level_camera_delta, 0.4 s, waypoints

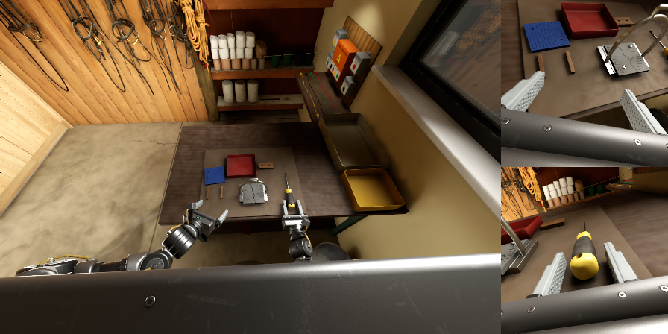R 196 791 335, -4 10 99, 100 0 4, 56. L -158 703 274, 31 57 76, 93 0 -38, 110. Base. Head -2 55. Camera 818, 0 82 57, 100 0 0

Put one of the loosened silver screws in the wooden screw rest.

R487466467495497499500 L500500500 B500500500
